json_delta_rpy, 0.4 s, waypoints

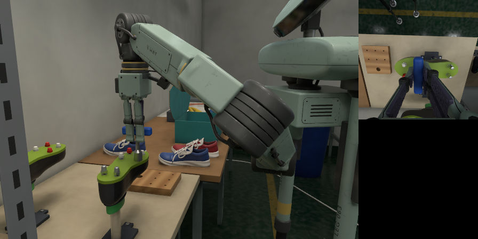R 589 8 246, 0 0 -100, 35 94 0, 16. Camera 568 680 420, -12 -97 -21, -99 12 0

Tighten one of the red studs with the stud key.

{"arm": {"position": {"x": 0.0, "y": 0.0, "z": 6.0}, "rotation": {"roll": -0.1, "pitch": -0.4, "yaw": 16.4}, "grip": 0.00}}
